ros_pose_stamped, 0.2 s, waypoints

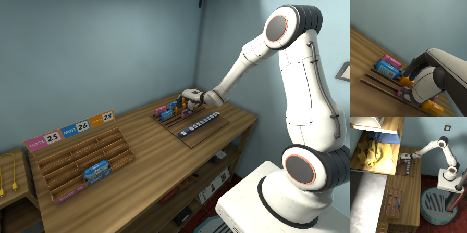R 730 -95 924, 39 2 -92, 92 7 39, 34, tips 21 39 177, 34 95 178, 9 94 178, -14 57 94, -31 55 85. Base. Camera 56 459 1493, 65 -48 -59, -57 -82 4
pose: {position: {x: 0.7297, y: -0.0948, z: 0.9244}, orientation: {x: 0.666, y: 0.719, z: 0.142, w: 0.138}}
gripper: {position: 0.0343}
thumb: {thumb_x: 0.0209, thumb_y: 0.0389, thumb_z: 0.1766}
index: {index_x: 0.0339, index_y: 0.0948, index_z: 0.1784}
middle: {middle_x: 0.0091, middle_y: 0.0943, middle_z: 0.1779}
ring: {ring_x: -0.0141, ring_y: 0.0573, ring_z: 0.0941}
little: {little_x: -0.0307, little_y: 0.0552, little_z: 0.0847}
base: {forward: 0.0000, left: 0.0000, turn_left: 0.000}

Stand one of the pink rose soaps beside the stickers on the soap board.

pose: {position: {x: 0.7399, y: -0.1307, z: 0.9224}, orientation: {x: 0.657, y: 0.728, z: 0.143, w: 0.136}}
thumb: {thumb_x: 0.0210, thumb_y: 0.0388, thumb_z: 0.1766}
index: {index_x: 0.0338, index_y: 0.0948, index_z: 0.1784}
middle: {middle_x: 0.0091, middle_y: 0.0947, middle_z: 0.1779}
ring: {ring_x: -0.0142, ring_y: 0.0574, ring_z: 0.0940}
little: {little_x: -0.0303, little_y: 0.0551, little_z: 0.0848}
base: {forward: 0.0000, left: 0.0002, turn_left: 0.000}
